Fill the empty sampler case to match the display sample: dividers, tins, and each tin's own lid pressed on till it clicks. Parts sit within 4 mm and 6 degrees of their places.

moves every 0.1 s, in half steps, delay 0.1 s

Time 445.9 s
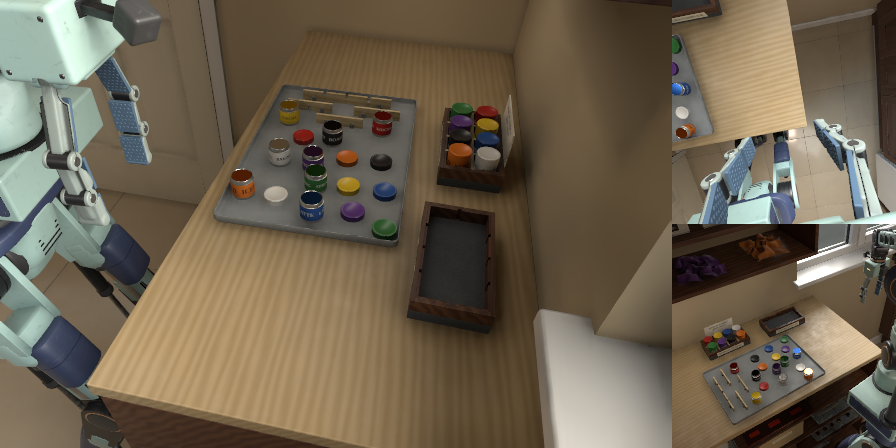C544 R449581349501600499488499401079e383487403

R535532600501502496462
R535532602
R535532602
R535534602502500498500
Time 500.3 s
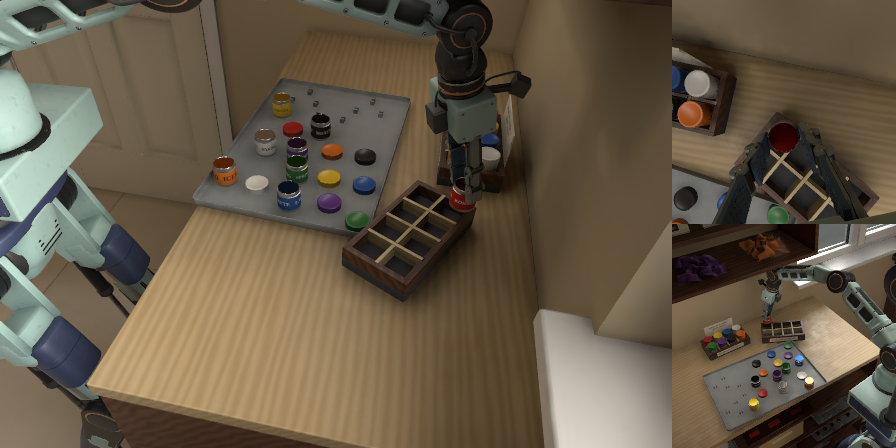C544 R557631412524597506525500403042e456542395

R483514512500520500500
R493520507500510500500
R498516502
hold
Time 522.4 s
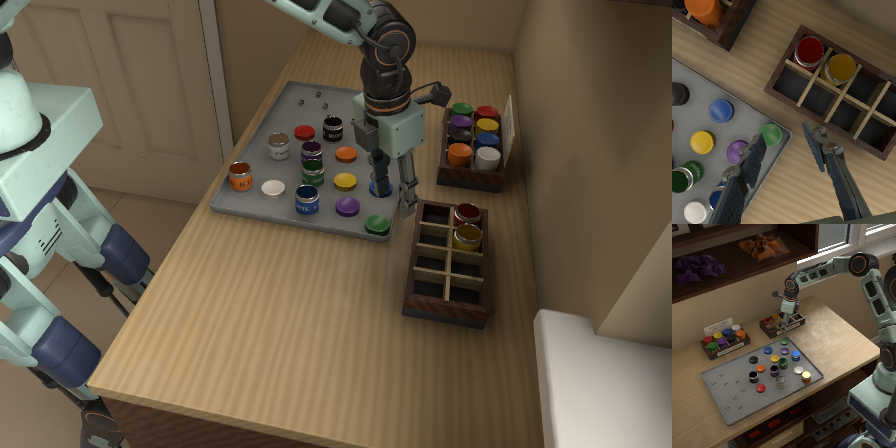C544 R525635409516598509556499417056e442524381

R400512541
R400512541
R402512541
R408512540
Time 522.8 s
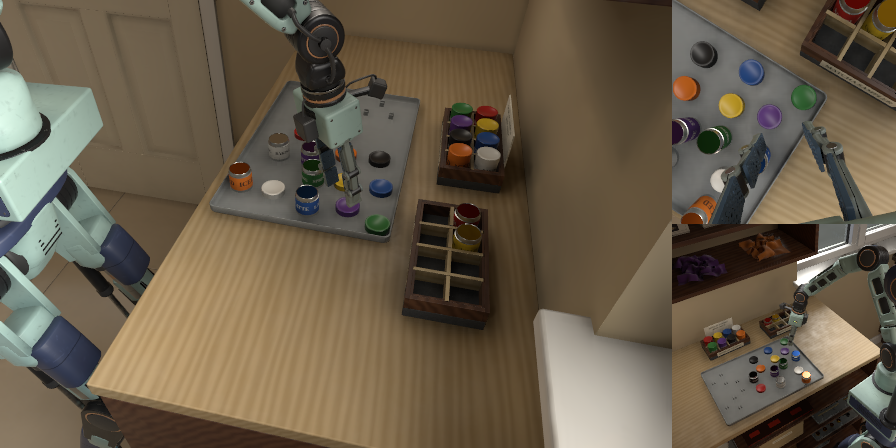C544 R503638418516598510556499417056e432512385

R427516529
R450516520e491490507
R477510511e500500498
R494504503e502502498
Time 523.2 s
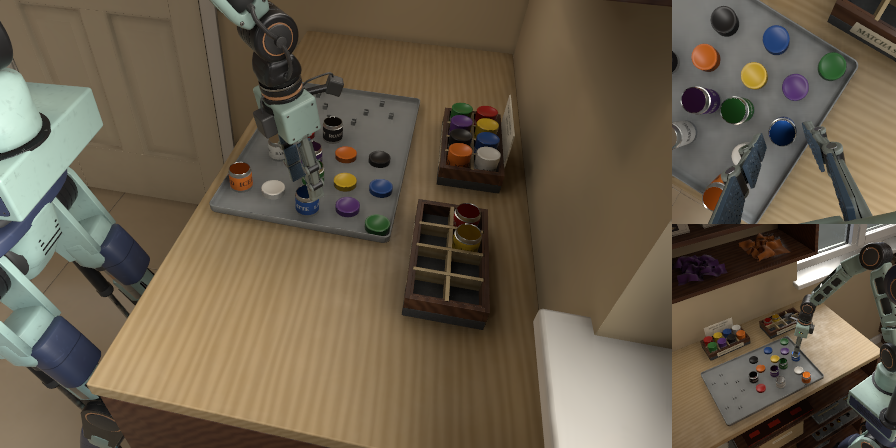C544 R489641423515598510556499417056e427506390

hold
hold
R504520501500498500500
R506538503
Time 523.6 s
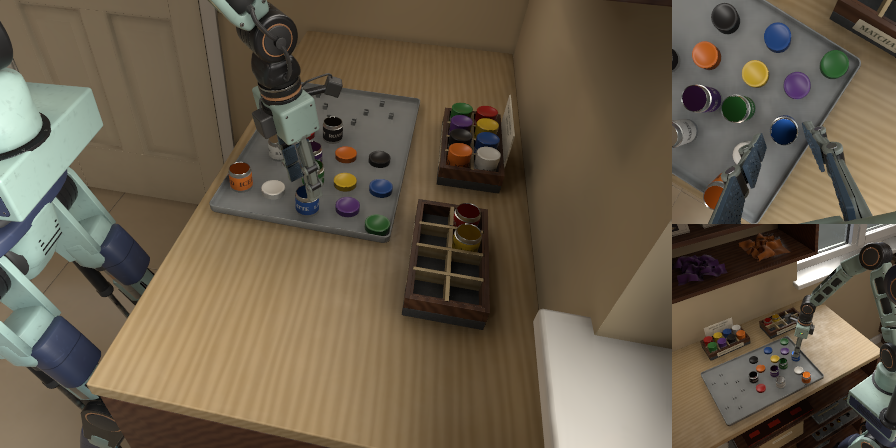C544 R489641423515598510557500418056e427506390

R506534503
R502516500500500500460
R500506498500500500460
R500504500500500500460
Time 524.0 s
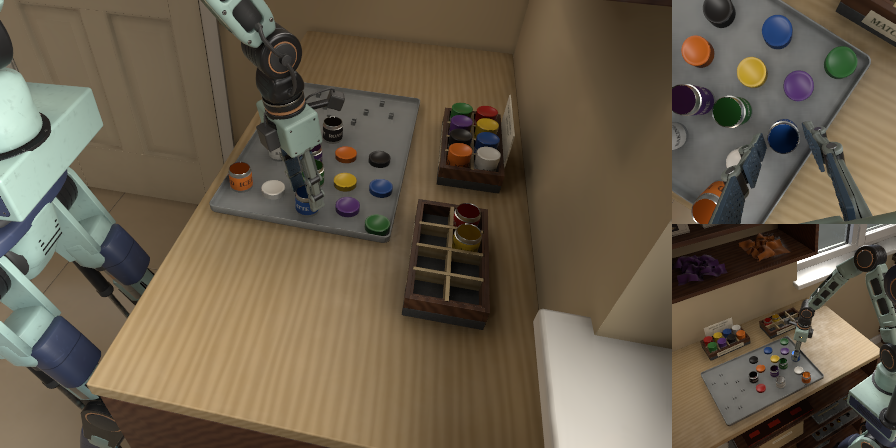C544 R490647424514598510557500418053e431509390

R500502500500500500460
R500500500500500500490
R500500500500500500490
R500502500500500500490
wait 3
R502468500
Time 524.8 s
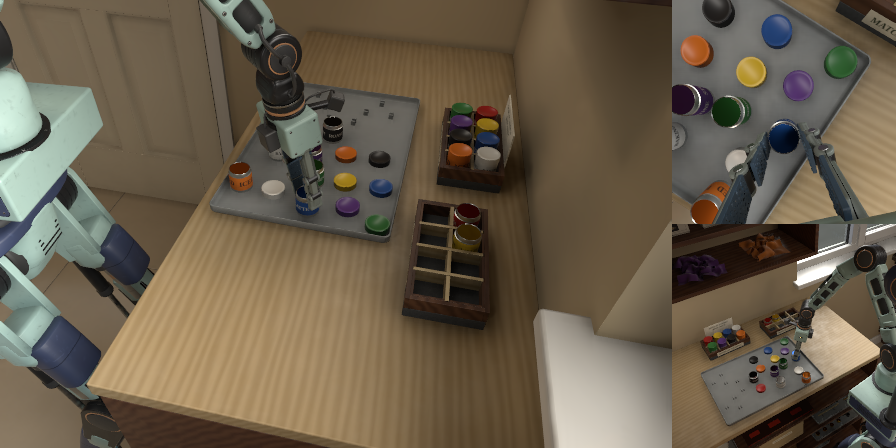C544 R490647424515598510557500418042e432510390

R511440493
R539440473
R571462455
R591482442
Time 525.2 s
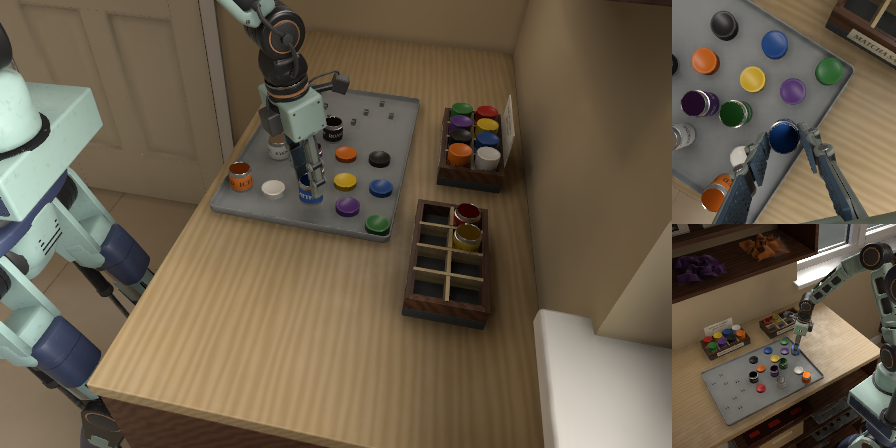C544 R492639422515598510557499418042e427507388

R595492440500502500500
R595496440
R595498440
R595498438
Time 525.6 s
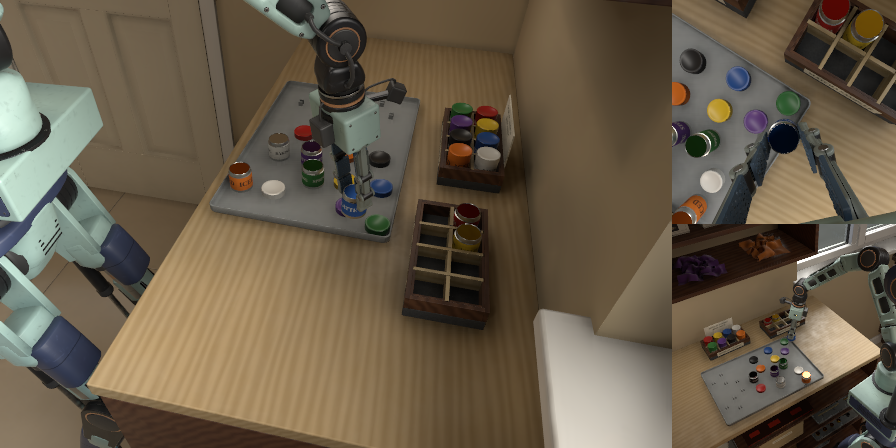C544 R514635409513599510557501418042e435517380

R595496438
R593496442e545572488
R594496444e546578496
R590496444498502498500e547584508
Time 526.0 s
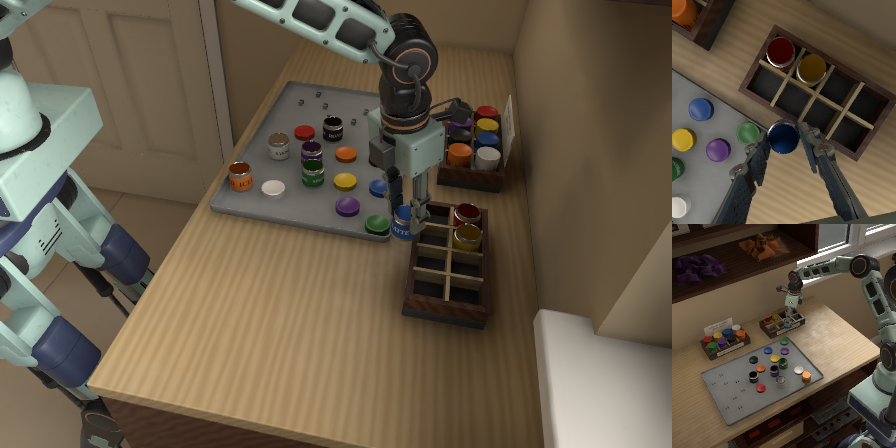C544 R534635396513599511557501418042e445531376

R584496447e549590522
R571500457
R553506469500502496500
R530506482
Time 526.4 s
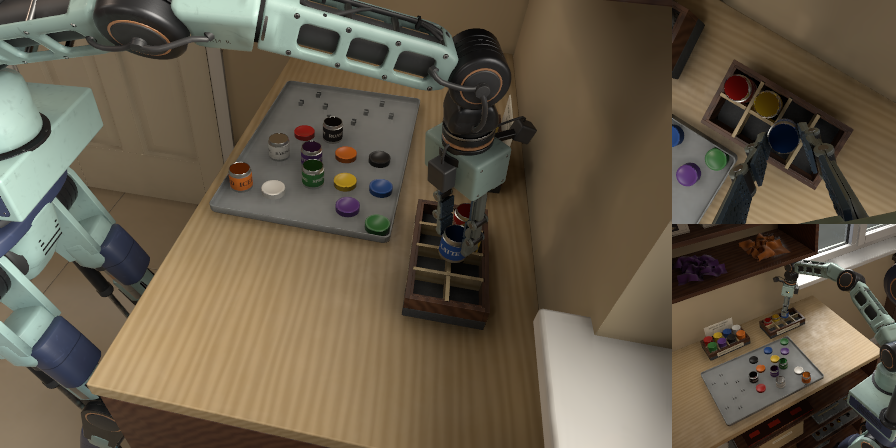C544 R550634385513599510556501417042e456552381

R513502492
hold
hold
R500502502
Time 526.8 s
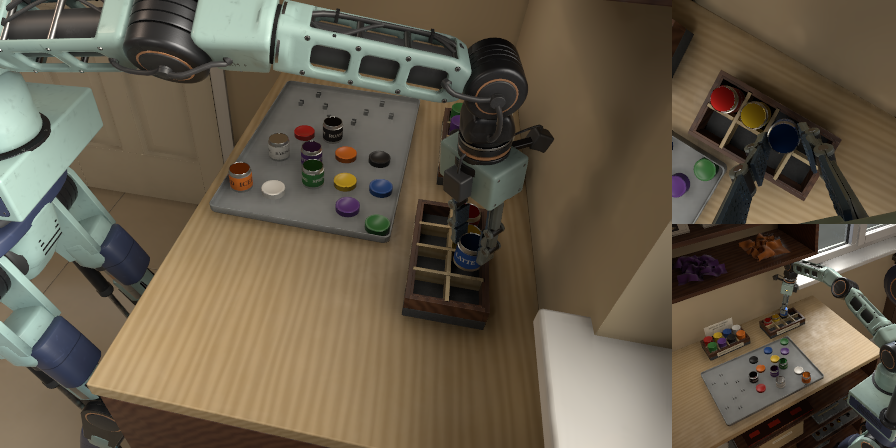C544 R556635382515598510555500417042e458558383

R500508500
R500516500
R500526500
R500530500
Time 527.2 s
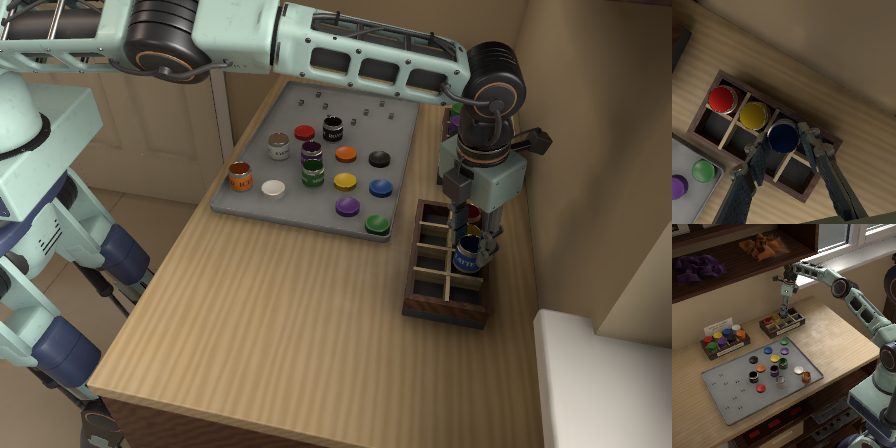C544 R556637382515598510555500417042e458559383

R500528500
R500520500
hold
R500502500
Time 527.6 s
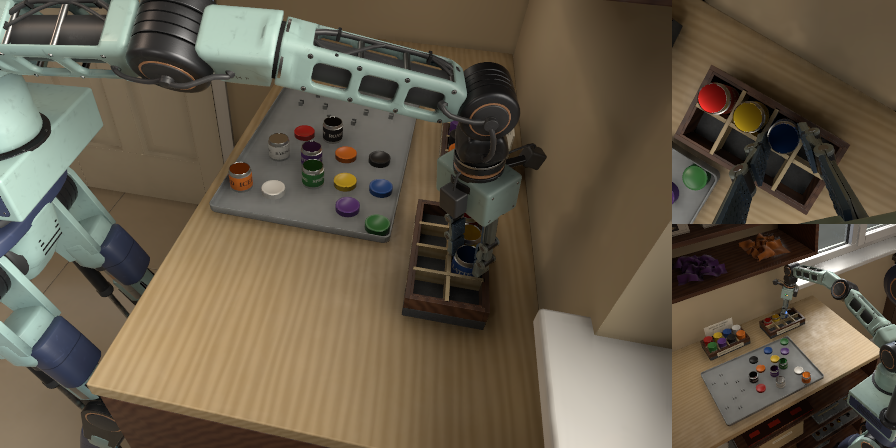C544 R556643382515598510555500417042e458561383

hold
hold
R500500500500500500514
hold
hold
